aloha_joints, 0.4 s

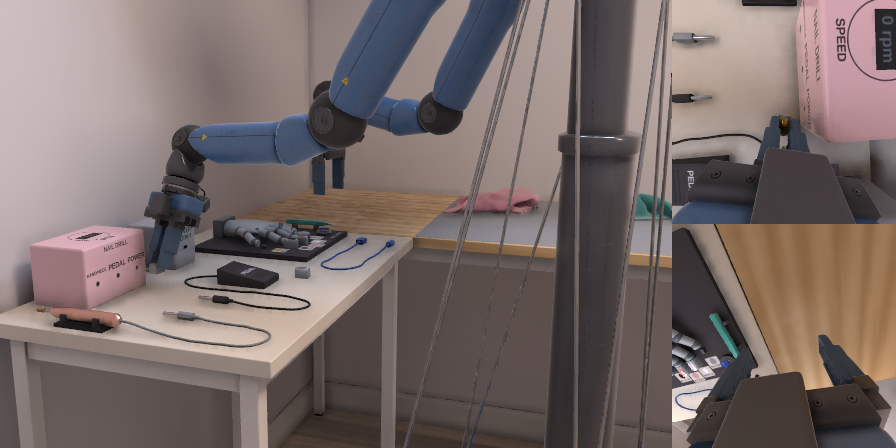R joints 14 21 81 0 -102 -14, 550 -330 101, 0 0 -100, 0 -100 0, 94. L joints -4 25 61 -25 -85 89, 593 271 49, 5 42 -91, 99 -12 0, 15. Torso joints 758. Base. Camera -258 1288 387, 43 -88 -21, -90 -44 0
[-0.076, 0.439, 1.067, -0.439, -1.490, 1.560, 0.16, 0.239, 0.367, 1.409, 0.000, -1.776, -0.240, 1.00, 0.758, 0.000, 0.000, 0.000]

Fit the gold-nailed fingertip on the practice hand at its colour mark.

[-0.251, 0.282, 1.412, -0.409, -1.533, 1.197, 0.00, 0.239, 0.369, 1.405, 0.000, -1.775, -0.239, 1.00, 0.758, 0.000, 0.000, 0.000]
